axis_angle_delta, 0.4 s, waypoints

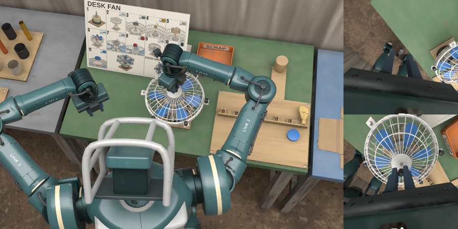R 464 -160 199, -1 -1 -100, 70 -72 0, 14. L 406 125 228, 1 1 -100, 33 -94 0, 29. Base. Camera -296 -85 1574, 43 -3 -90, -15 -99 -4

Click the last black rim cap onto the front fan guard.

right position: 3.9 9.8 -1.3; rotation: 0.00 -0.01 1.00 22.8; gripper: 0.0
left position: 0.0 -0.1 0.0; rotation: -0.44 -0.21 0.87 0.2
base: 0.0 0.0 0.0
